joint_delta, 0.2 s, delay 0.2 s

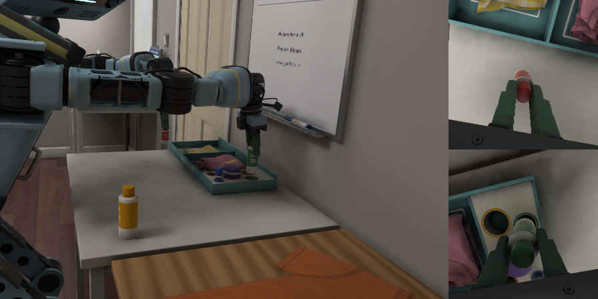R joints 115 3 -84 37 79 -83 34, 707 -95 909, 16 1 -99, 0 -100 -1, 32. L joints 109 50 -78 110 -99 93 -121, 507 238 919, 11 0 -99, -1 -100 0, 17. Torso joints 392. Base. Camera 130 -1210 1248, 38 89 -26, 92 -37 7

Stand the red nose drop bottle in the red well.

R493500500501496506502497 L500497500498499500502496 B500500500
